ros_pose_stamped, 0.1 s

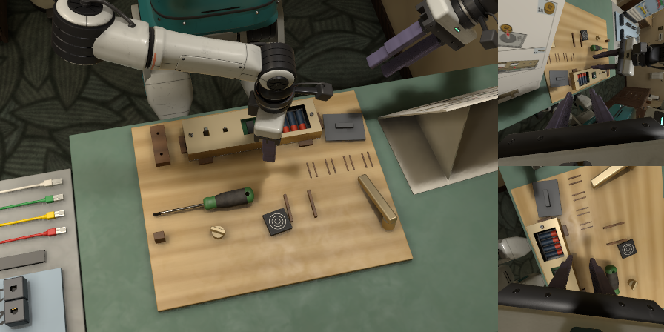R 421 48 879, 1 3 -100, 92 -40 0, 42. L 349 273 992, 0 -71 -71, 0 -71 71, 43. Base. Camera 957 -140 1904, -43 12 -89, 21 98 3
right_pose: {position: {x: 0.4206, y: 0.0476, z: 0.8789}, orientation: {x: -0.837, y: -0.547, z: -0.014, w: 0.009}}
right_gripper: {position: 0.0419}
left_pose: {position: {x: 0.3494, y: 0.2733, z: 0.9919}, orientation: {x: 0.924, y: 0.000, z: 0.000, w: 0.382}}
left_gripper: {position: 0.0425}
base: {forward: 0.0000, left: 0.0000, turn_left: 0.000}

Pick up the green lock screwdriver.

right_pose: {position: {x: 0.4506, y: -0.0002, z: 0.8759}, orientation: {x: -0.788, y: -0.615, z: -0.017, w: 0.012}}
left_pose: {position: {x: 0.3497, y: 0.2732, z: 0.9919}, orientation: {x: 0.925, y: 0.000, z: 0.000, w: 0.381}}
base: {forward: -0.0001, left: 0.0000, turn_left: 0.000}
